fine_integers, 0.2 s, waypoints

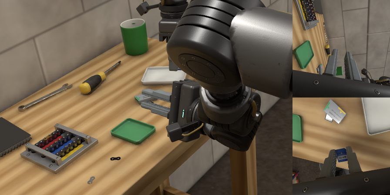R 494 -437 99, 8 11 -99, -20 -97 -13, 23. L 540 -214 133, 81 -59 0, -20 -28 94, 16. Camera 415 630 616, 13 -86 -49, -99 -7 -14
49425,-43745,9925,-30042,3144,-1084,2281,54011,-21391,13317,15947,4874,9986,1598

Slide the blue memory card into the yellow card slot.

54511,-38237,11681,-28944,5253,-1540,34,53963,-21371,13360,15938,4865,9988,1597
